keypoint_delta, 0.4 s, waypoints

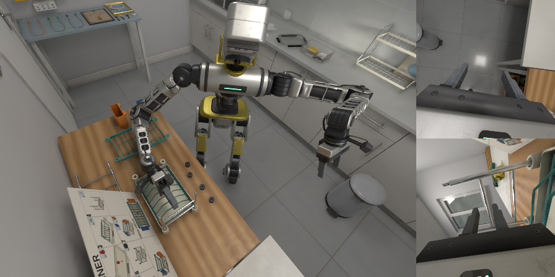R -75 715 235, 61 0 -79, 0 100 1, 30. L 487 600 337, 22 91 -36, -86 0 -52, 76. Base. Camera 852, 5 79 60, 100 -7 0

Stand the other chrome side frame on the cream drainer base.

R401437537498600501475591533 L500500500 B500500500
